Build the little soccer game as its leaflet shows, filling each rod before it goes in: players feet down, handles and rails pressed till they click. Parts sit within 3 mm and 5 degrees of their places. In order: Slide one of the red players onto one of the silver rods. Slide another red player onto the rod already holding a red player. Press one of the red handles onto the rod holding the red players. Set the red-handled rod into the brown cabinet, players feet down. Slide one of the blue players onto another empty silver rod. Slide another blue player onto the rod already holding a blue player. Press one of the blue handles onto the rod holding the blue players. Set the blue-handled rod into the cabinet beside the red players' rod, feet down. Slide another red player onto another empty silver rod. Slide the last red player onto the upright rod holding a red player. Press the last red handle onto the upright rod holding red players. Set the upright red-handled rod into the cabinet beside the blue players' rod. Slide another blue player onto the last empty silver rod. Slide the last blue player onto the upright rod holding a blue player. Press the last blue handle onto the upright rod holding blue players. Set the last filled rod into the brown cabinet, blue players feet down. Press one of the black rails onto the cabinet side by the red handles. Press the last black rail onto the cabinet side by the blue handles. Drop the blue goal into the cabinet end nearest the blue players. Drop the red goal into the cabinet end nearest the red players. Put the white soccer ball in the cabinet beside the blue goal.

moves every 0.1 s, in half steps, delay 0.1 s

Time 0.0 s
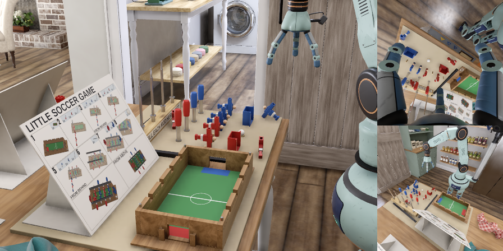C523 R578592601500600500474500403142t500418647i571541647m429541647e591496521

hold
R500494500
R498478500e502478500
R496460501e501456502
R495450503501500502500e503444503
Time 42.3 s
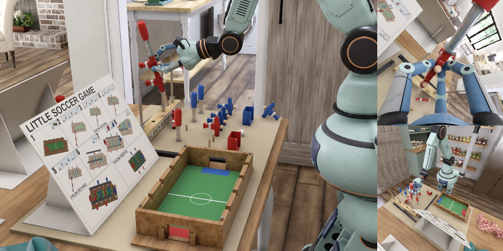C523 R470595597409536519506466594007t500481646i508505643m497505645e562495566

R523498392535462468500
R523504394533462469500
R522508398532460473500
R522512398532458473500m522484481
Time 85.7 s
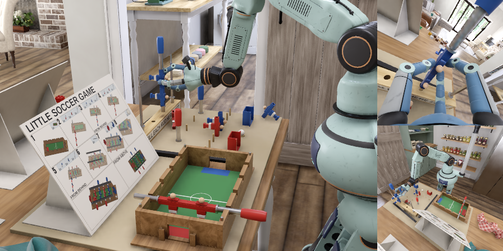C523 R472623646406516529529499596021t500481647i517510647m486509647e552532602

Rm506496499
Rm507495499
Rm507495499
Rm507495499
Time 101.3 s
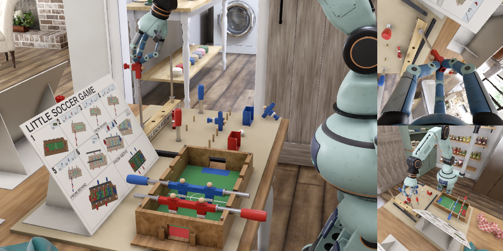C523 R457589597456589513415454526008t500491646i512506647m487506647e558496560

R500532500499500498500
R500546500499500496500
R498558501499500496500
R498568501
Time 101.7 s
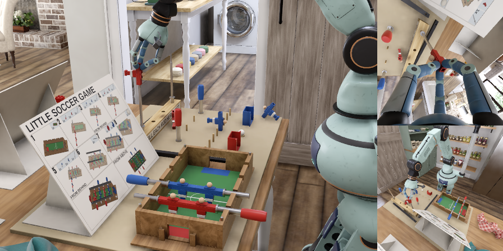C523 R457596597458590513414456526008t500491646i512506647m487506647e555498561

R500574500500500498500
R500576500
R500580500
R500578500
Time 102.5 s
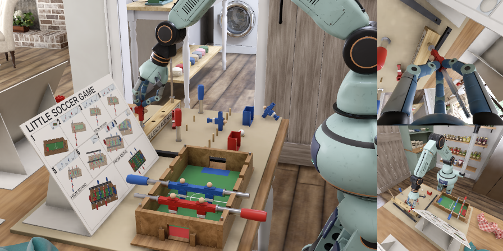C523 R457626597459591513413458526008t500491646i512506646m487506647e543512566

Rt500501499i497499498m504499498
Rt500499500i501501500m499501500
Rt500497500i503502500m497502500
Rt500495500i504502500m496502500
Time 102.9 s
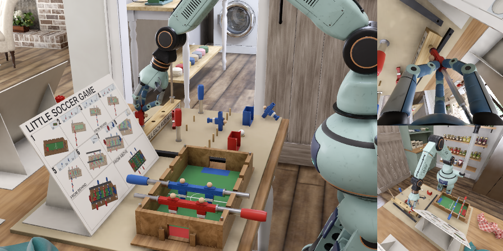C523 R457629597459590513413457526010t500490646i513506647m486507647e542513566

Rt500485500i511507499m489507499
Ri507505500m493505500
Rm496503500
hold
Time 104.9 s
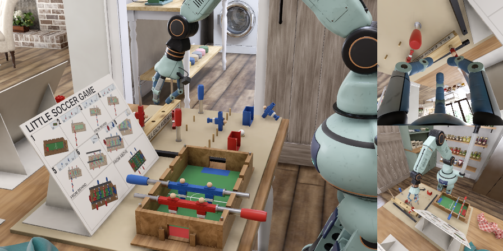C523 R473624603471595511407474475034t500475647i522512647m478512647e549507569

R514508541511450482500
R512512542510448484500
R510512544510450484500
R508514541508448484500
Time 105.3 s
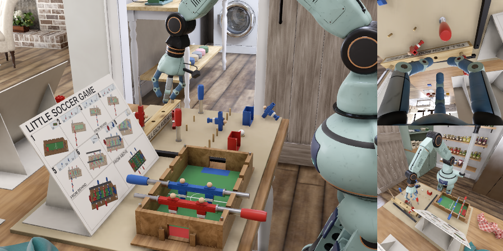C523 R476626611478597509418487444034t500475647i522512647m478512647e548509573

R506514541506448483500
R506518541506448485500
R506520541506448485500
R506520541504446484500
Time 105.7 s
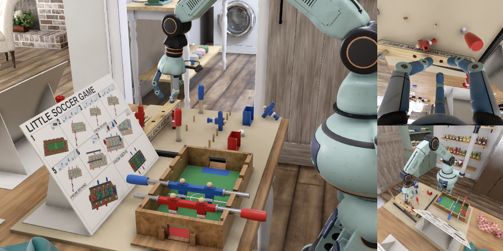C523 R478630622488599508450501414034t500475647i522512647m478512647e545518580

R505522536502448486500
R506524534502448486500
R505524530501454488500
R505520522501464490500
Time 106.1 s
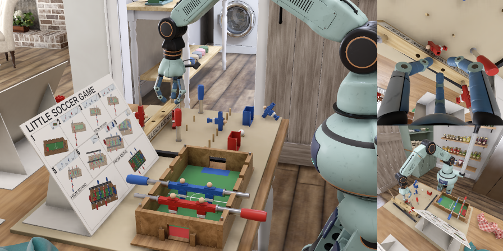C523 R479634629495600506482505402034t500475647i522512647m478512647e543524584

R503512513500478494500
R502506507499490498500
hold
hold
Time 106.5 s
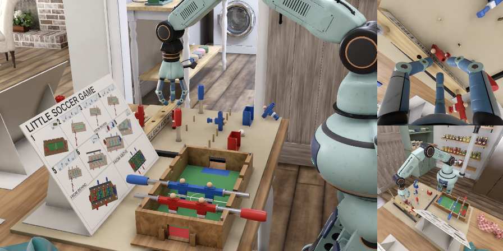C523 R480637632500600505501505400034t500475647i522512647m478512647e541529587

hold
R500510500502498499500
R500522500t500506500i496498500m504498500
R502534500
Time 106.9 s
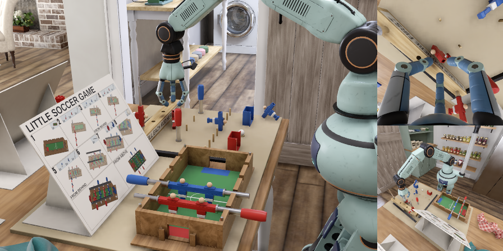C523 R480639632500600506502506400034t500475647i522512647m478512647e541529587

R501540502t500506500i496498500m504498500
R501536502t500506500i496498500m504498500
R500522502t500506500i496498500m504498500
R500510500t500506500i496498500m504498500
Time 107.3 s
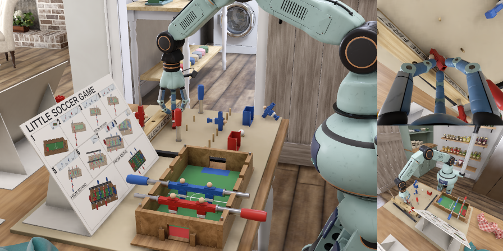C523 R480646632500600506502506400021t500483647i517510647m483510647e539534588

Rt500506500i495498500m505498500
Rt500506500i496497500m504498500
Rt500506500i498499500m505497500
Rt500503499m502499499
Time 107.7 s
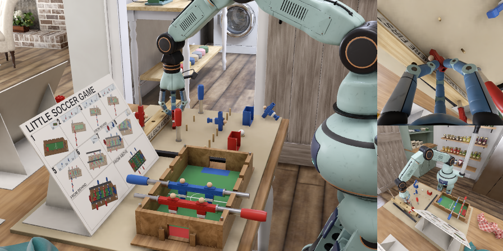C523 R480647632500600506502506400012t500490648i514508647m486508647e539534588

Rt500505497i494497497m506497497
R500502500t500507495i489494494m510494494
Rt500509495i487492493m512493493
R500500500
R500492500
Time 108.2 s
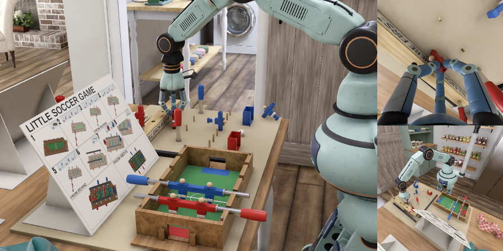C523 R480647633500600506502506400009t500491646i513507647m487507647e539534588

R500482500i488494494
R500466500m512495494
R499452498500504502500
R496444493501516504500
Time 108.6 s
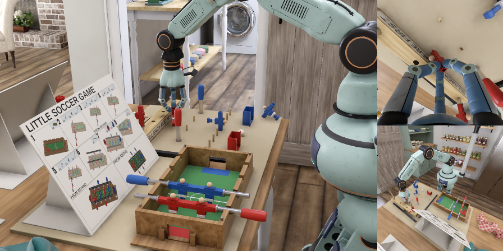C523 R480643633500600506502506400008t500492646i513507647m487506646e540532587

R492442490500528506500
R487440484502540509500
R483442479501548513500
R481442477500550515500
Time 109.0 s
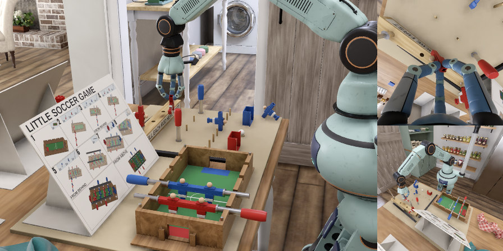C523 R479630630496600508482507402008t500493646i513507647m487507646e543523584

R482442475498552514500
R482442475498552516500
R480444474498550516500i487495494
R480446472496550517500
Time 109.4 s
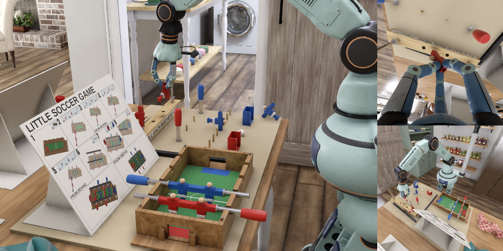C523 R474616624487599511442501419008t500493646i513507647m487507646e548512577

R478444472493550519500
R480446472491548518500m513496493
R479446470491548518500
R477448467489550518500
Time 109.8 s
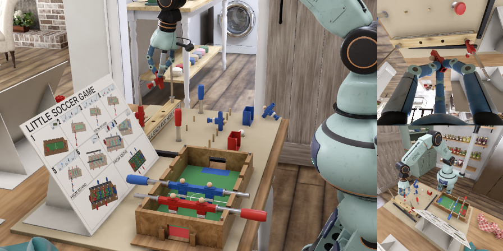C523 R470605619479597512419490442008t500493646i512507647m487507646e551507573

R477450467489548518500
R476450465487546519500
R476452463487546519500
R477454461485546519500
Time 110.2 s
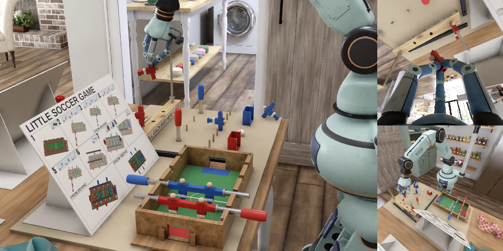C523 R464594612470594513407474475008t500493646i513507647m488507646e555501568

R476460457483544518500
R476470455481542518500t500506497i487496493m512496494
R476480455482538514500
R484490467485528509500
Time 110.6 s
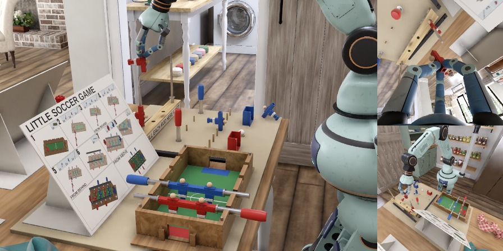C523 R459585601461591513410459515008t500493646i512507647m488507646e558496561

R491496479490516506500
R496498491
hold
hold
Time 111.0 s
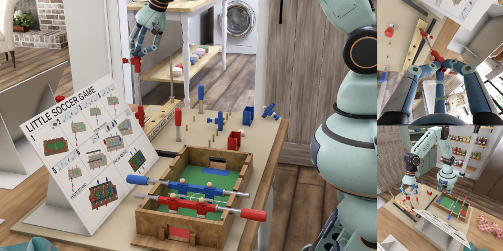C523 R457584597459590512413457527008t500493646i512507646m488507646e558496560

R502504499498498501500
R506506500
R506506500
R502508500
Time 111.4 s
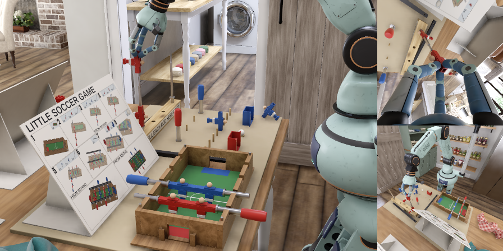C523 R457585597458590510414457526008t500493646i512507646m488507646e559496561

R500510500
R500512500
R500516500
R500518500t500505498m513497494
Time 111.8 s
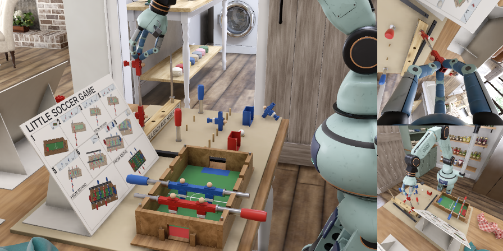C523 R457587597458590510414457526008t500493646i512507646m488507646e558496561

R500512500
hold
hold
hold
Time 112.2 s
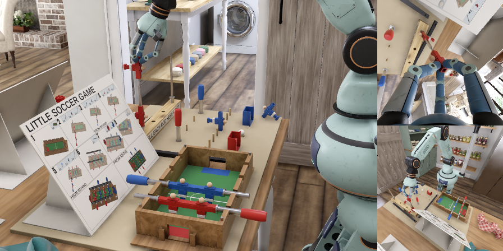C523 R457589597458590510414457526008t500493646i513507647m488507646e557497561

R500508500
R500518500
R500534500
R500548500498500500500
R500560500
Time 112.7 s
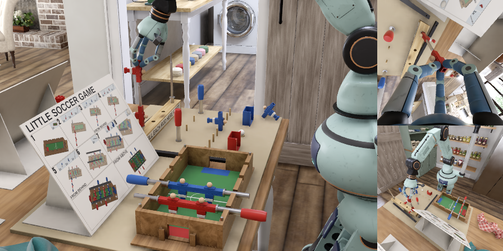C523 R457595597459590510413457526008t500493646i513507647m488508646e555499562

R500570500
R502564500
R502552500t500504498i486496493
R500536500
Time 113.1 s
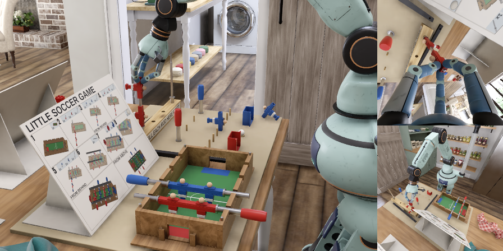C523 R457607597459591510413458526008t500493646i513507647m488508646e551503564

R500520500t500503498i489497495m510497496
Rt500501500i496499499m504499499
Rt500499500i501500500m499501500
Rt500497500i503501500m498502500
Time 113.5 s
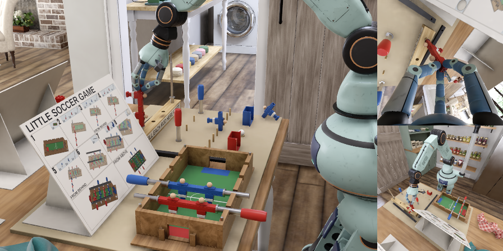C523 R457612597459591510413458526009t500492647i513508647m487508647e549505565

Rt500495499i504502499m496502499
Rt500484500i512507499m488507499
Ri509506500m490505500
Ri504503500m496502500
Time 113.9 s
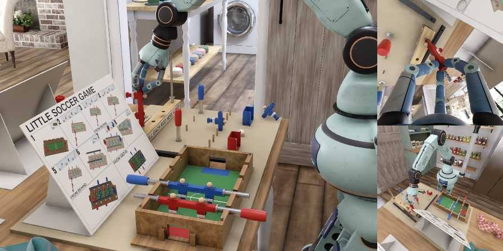C523 R457612597459591510413458526027t500482646i520511646m480512646e549505565

Rt500496500
hold
Ri499499500
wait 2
R507496498
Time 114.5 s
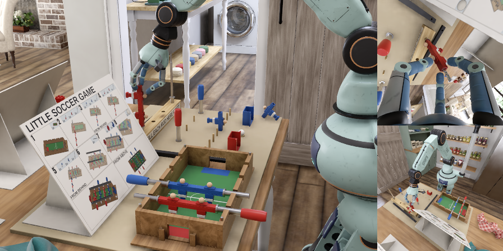C523 R457612597459591510413458526034t500475646i522513646m479512646e549505565

R516492496
R533486492
R550486490500500498500t500494500i505503500m495503500
R568498492500500494500
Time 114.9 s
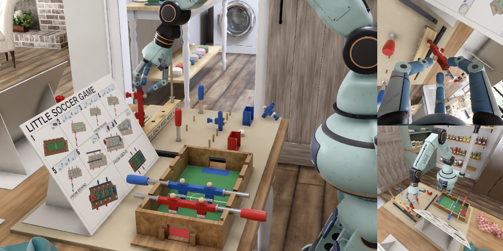C523 R463610596459591510413458526034t500475646i522512646m479512646e554500563

R577518499499500489500
R578542509497502487500
R572562518498502485500
R559576521498500485500
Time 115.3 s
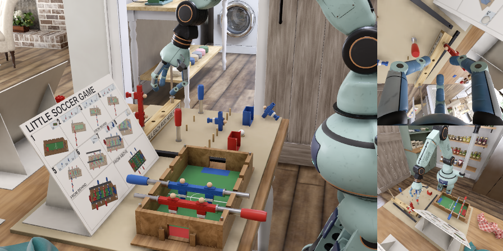C523 R479616597466593509411464528045t500469646i526515646m474515646e557498565

R545574520498500485500
R530560514497500489500
R516538508498500493500
R507516504
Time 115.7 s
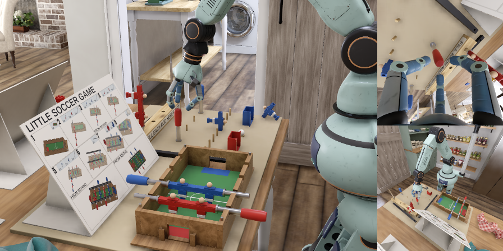C523 R487629600474596507408473528045t500469646i527515646m474515646e554502569

hold
R500500500
hold
R500502500
R498508500
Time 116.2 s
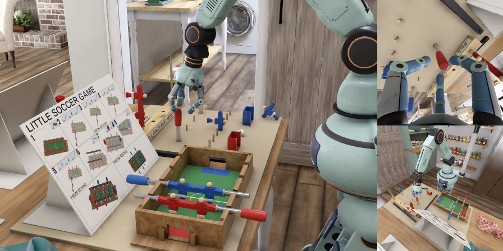C523 R488632601475597507408474528045t500469646i527515646m474515646e553504570

R496516501
R493528502
R491538502500502500500t500505500i496498500m504498500
R491538504
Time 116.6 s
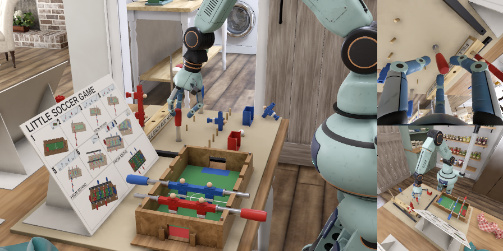C523 R487636601475597507408474528045t500469646i527515646m474515646e551506571

R491536504502500500500i496498500
R493528502t500505500i496498500m504498500
R496518501i496498500m503498500
Rt500505500i496498500m503498500
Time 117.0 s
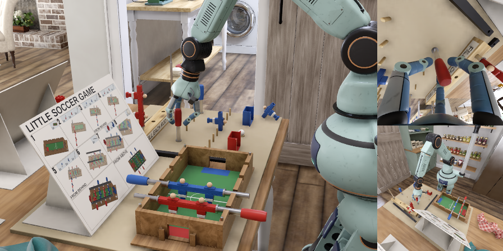C523 R485644601475597508408474528032t500477646i521512646m479513646e546512573

Rt500505500i496497500m504498500
Rt500505500i496497500m504498500
Rt500505500i496497500m504498500
Rt500505500i496498500m504498500
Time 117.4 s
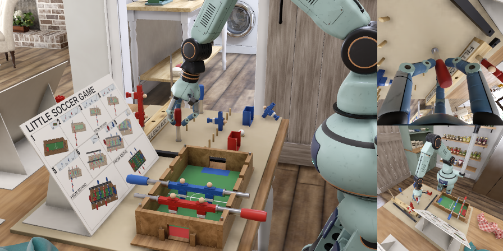C523 R485644601475596508408474528023t500482646i517510647m482511646e546512573

Rt500502500i496498500m504498500
Ri498499499m501499499
Rt500508496i489493494m510493495
Rt500517491i480488487m520488488
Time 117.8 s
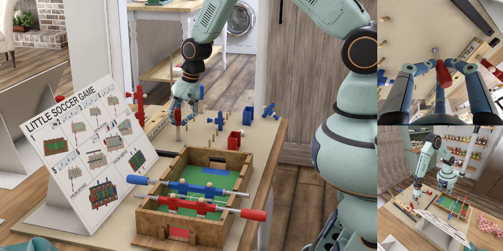C523 R486644601475596508408474528019t500484647i515509647m484509646e546512573

R498492500t500522488i474485482m526485483
R498478500t500521488m525486483
R498460501
R495448503
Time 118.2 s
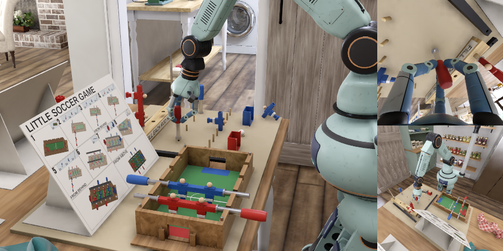C523 R485639601475597508408474528016t500485646i514508646m485509646e548509572

R490438508498500500500t500519489
R485434509
R479430509496498499500
R477430509
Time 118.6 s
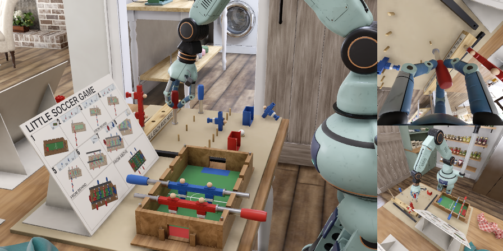C523 R482625603475597506407474528016t500485646i514508646m486509646e553503570

R476432506499496498500
R475432502499496498500
R473432499498496500500
R471434499498494500500
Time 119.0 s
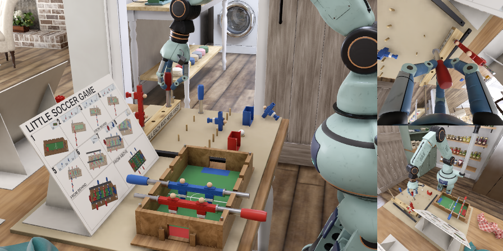C523 R478611604476597505407476526016t500485646i514508646m486509646e555501568

R470434497499494498500
R468434496500494498500
R467434494500494498500
R465436491500494498500
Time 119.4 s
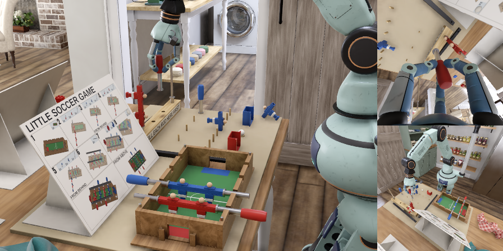C523 R470595603477597503405477522016t500485646i514508646m486509646e556499566

R462440488500494498500
R458446487500494498500
R451458483500492498500
R451474483501492496500
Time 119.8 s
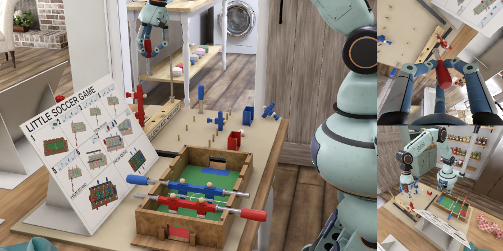C523 R461583599479598503404479517016t500485646i514508646m486509646e552502565

R460488488
R473500493500498498500
R486502497
hold
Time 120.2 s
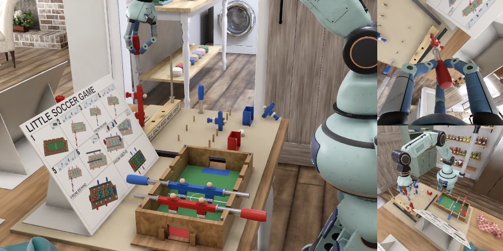C523 R455582598481598503403481514016t500485646i514508646m486509646e548506565

hold
hold
R506504500502498507500
R511508497503498511500
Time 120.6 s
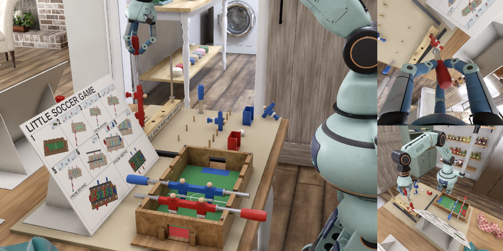C523 R455582597479598503403479514016t500485646i514508646m486509646e548505565

R511506497
R504508499i476485483m524487483
R500510500
R500510500
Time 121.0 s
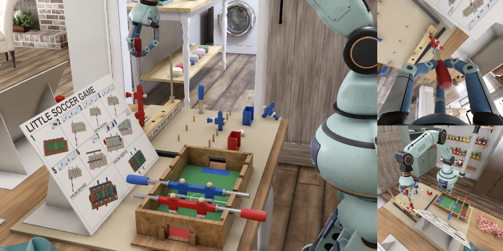C523 R456584597476597504404476513016t500485646i515508646m486509645e551503564

R500510500
R502512500
R500510500
R500504500m522486484
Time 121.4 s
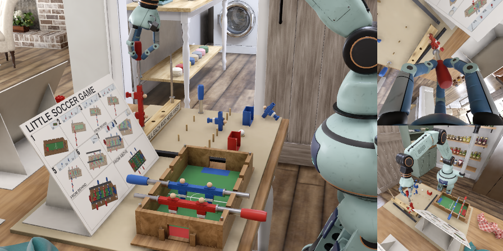C523 R457587597476597504404476513016t500485646i515507646m487509645e550504564

hold
hold
R500510502499500498500t500526484i468483475m529482477
R497520503497500497500t500527482i466482472m531481474
R497526503497500497500m531480474
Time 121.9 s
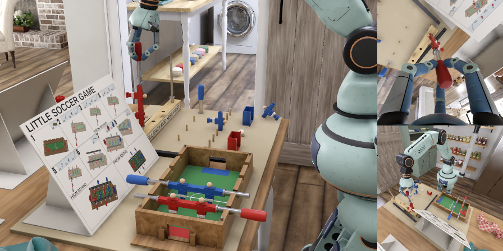C523 R456588597477597503404477513015t500485646i515507646m487509645e549505565

R500526502t500527482i466482472
R500526500
R500524500
R500524498
